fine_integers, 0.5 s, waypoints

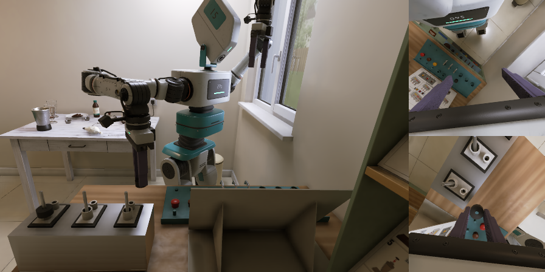R 248 -581 196, 0 1 -100, -93 38 0, 35. L 320 40 546, 0 0 -100, 0 100 0, 128. Base. Camera 720 -933 539, -54 78 -33, 81 59 5
24790,-58114,19595,-17526,26032,72,3495,31990,4008,54558,16,-31408,5,12800,0,0,0

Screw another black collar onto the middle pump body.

21493,-71205,25857,-24582,19563,21,2495,31972,4003,54566,16,-31409,-3,12800,-26,0,-5
